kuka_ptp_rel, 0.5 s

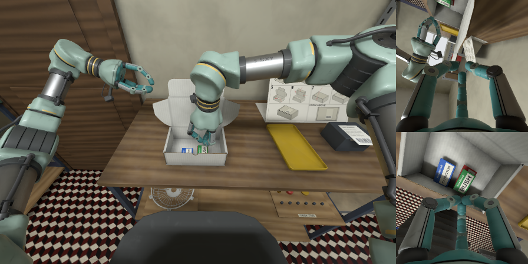R joints 114 17 -104 104 -102 91 -30, 466 -15 116, 11 4 -99, -4 -100 -4, 2, tips 0 -11 143, 7 4 142, -7 4 142. L joints 76 36 -35 64 -101 113 47, 599 181 249, 4 -91 -41, 65 34 -68, 15, tips 0 16 147, 13 -8 146, -13 -7 146. Torso joints 250. Base. Head 1 42. Camera 111 2 472, 74 1 -67, 1 -100 0

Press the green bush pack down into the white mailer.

R: PTP_REL {A1 -0.77, A2 1.22, A3 1.72, A4 2.88, A5 -3.35, A6 0.38, A7 23.04}
R: GRIP(7.2)
R: SET_thumb({thumb_x 0.0, thumb_y 4.8, thumb_z -0.6})
R: SET_index({index_x -3.5, index_y -2.2, index_z 0.0})
R: SET_middle({middle_x 2.8, middle_y -2.2, middle_z 0.1})
L: PTP_REL {A1 -10.70, A2 -2.99, A3 10.36, A4 1.12, A5 10.53, A6 -5.04, A7 7.53}
L: GRIP(15.5)
